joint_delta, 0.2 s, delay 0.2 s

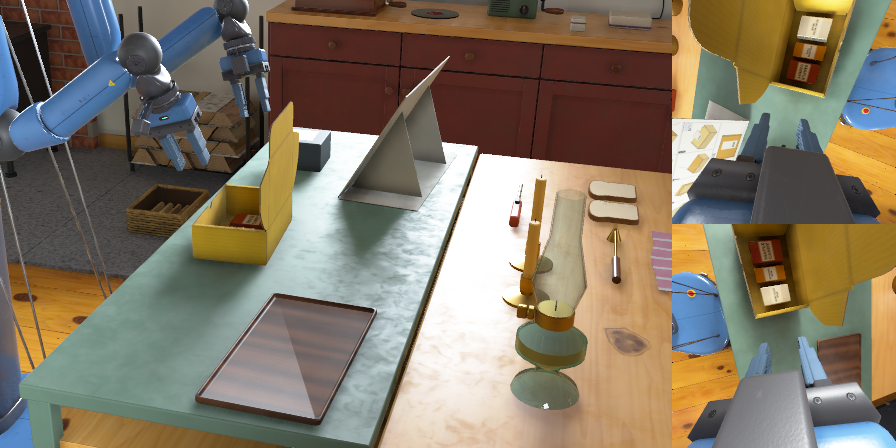R joints 0 0 128 16 -110 -83, 455 -160 231, 30 26 -92, 95 -4 30, 40. L joints 4 5 122 17 -110 -85, 489 180 232, 29 -26 -92, -96 -5 -29, 40. Torso joints 768. Base. Camera 981 -1729 819, -15 91 -40, 99 17 3

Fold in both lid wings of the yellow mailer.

R485665290497494520500 L475623337493497514500
